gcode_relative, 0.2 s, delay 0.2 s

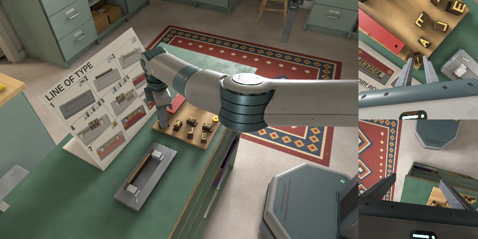R 425 -175 1095, 0 0 -100, 0 100 0, 128. L 760 223 890, 0 0 -100, -64 77 0, 29. Camera 450 789 1604, 27 -62 -74, -93 -37 -3

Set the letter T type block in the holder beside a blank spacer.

T2 G91 G1 X0.0 Y0.0 Z0.0 A0.0 B0.0 C0.0 S0.0
